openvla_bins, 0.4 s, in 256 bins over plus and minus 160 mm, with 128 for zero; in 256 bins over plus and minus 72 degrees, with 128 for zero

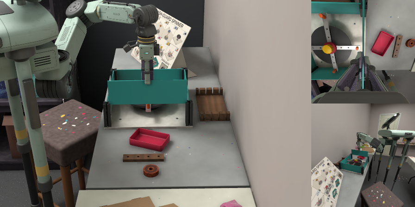R -31 -92 1680, 2 89 45, 0 45 -90, 3. Base. Camera 908, -2 -88 -47

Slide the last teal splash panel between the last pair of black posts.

128 134 131 129 128 128 0 128 128 128
